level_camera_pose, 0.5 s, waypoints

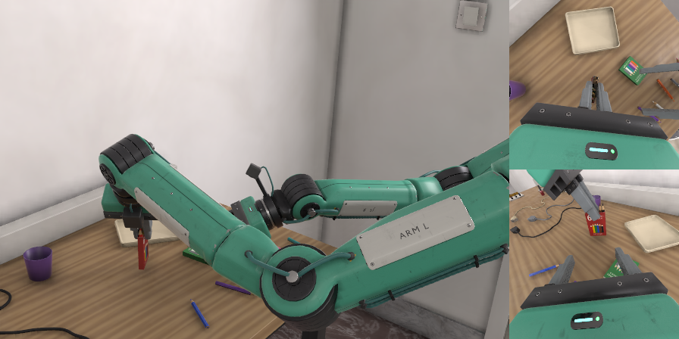R -72 586 1014, -89 41 -19, -21 0 98, 80. L -191 562 1004, 1 89 46, 100 0 -2, 9. Camera 1448, 2 39 92, 100 -4 0
R482646504411541481479500598080 L452640501501589546600500498009

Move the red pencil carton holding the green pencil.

L469643501492589545598500519007
